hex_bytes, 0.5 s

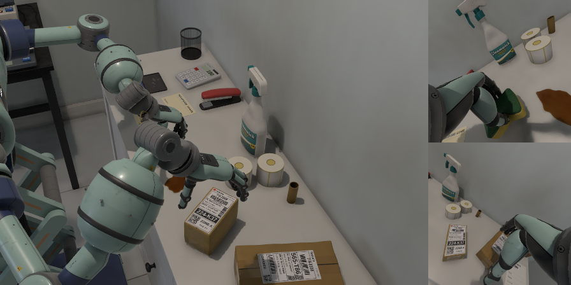R 6 723 627, 0 100 -1, 93 1 37, 96, tips 15 -12 123, 21 106 124, 4 106 125, -13 107 122. L -109 951 1040, -1 100 0, -86 0 -52, 36, tips 16 -19 124, 21 -70 125, 4 -70 125, -13 -68 122. Camera 1012, 1 68 74, 100 -2 0

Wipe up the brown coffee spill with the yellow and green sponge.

800800800800800800000800800800800800800800800800800800800CF07A481A800800800BC97FA8528128017E680E800800800800800800
